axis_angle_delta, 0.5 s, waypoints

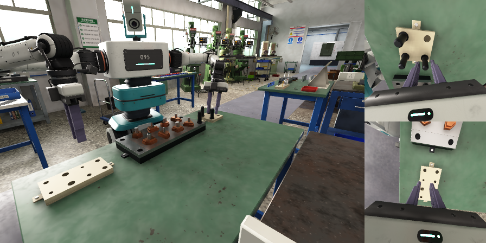R 379 -360 954, 0 0 -100, 99 17 0, 30. L 319 305 879, 14 -29 -95, 91 42 0, 36. Base. Camera 966 -387 1184, -75 55 -36, 60 80 -2

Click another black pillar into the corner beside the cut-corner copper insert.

right position: 0.0 0.0 0.0; rotation: 0.99 0.08 -0.11 0.5
left position: -0.1 0.0 0.7; rotation: 0.97 0.25 0.01 0.1; gripper: 0.0
base: -0.1 0.0 0.0
